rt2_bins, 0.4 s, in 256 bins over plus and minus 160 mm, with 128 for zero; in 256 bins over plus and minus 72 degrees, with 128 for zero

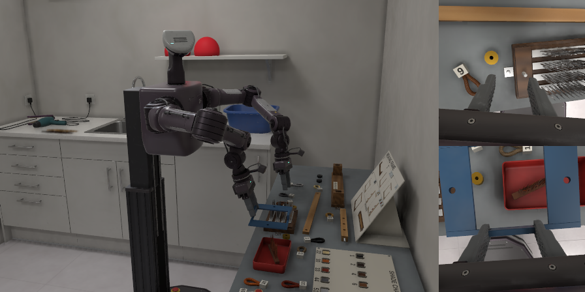R 397 -136 150, 34 0 -94, 1 -100 0, 59. L 480 208 124, 18 -13 -98, -17 -98 10, 44. Base. Camera 662 -1529 768, -26 93 -25, 96 27 -2

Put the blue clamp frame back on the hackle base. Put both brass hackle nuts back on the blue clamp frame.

0 132 200 129 128 128 128 140 134 165 124 123 127 185 152 128 128 128
